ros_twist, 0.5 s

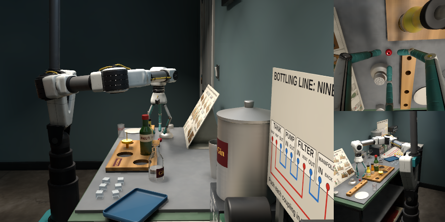R 546 -60 70, 0 0 -100, -85 53 0, 47, tips 0 -30 200, 26 15 199, -26 15 199. Base. Camera 616 -1605 481, -2 98 -19, 100 2 -2

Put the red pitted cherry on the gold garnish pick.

twist: {linear: {x: 0.002, y: 0.001, z: -0.036}, angular: {x: 0.00, y: 0.00, z: 0.00}}
gripper: {position: 0.036}
thumb: {thumb_x: 0.000, thumb_y: 0.012, thumb_z: 0.000}
index: {index_x: -0.008, index_y: -0.007, index_z: 0.000}
middle: {middle_x: 0.009, middle_y: -0.004, middle_z: 0.000}
cmd_vel: {linear: {x: 0.000, y: 0.000}, angular: {z: 0.000}}
